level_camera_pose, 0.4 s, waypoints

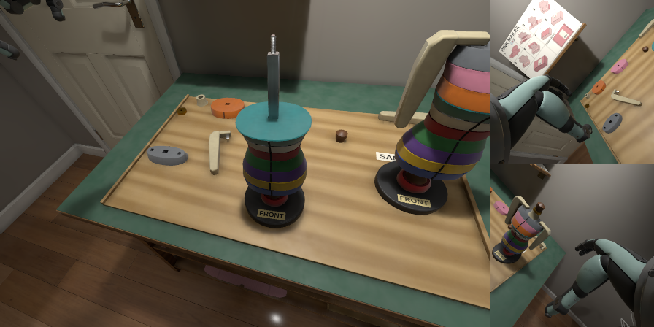R 435 36 52, 4 98 17, 21 -18 96, 81, tips 13 -20 98, 18 98 99, 3 99 100. L -260 75 298, 6 99 16, -37 17 -91, 43, tips 13 0 102, 13 -75 101, 5 -37 62. Base. Head 18 31. Camera 443, -8 75 65, 100 10 0
R609509263504598517521482596081t500500500i500500500m500500500 L435519324506599516463517409043t500500500i500500500m500500500 B500500500 E500500

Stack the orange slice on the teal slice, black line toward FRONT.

R609509263504598517521483596081 L432543337508599514467515407034t500493491i500504493 E499500
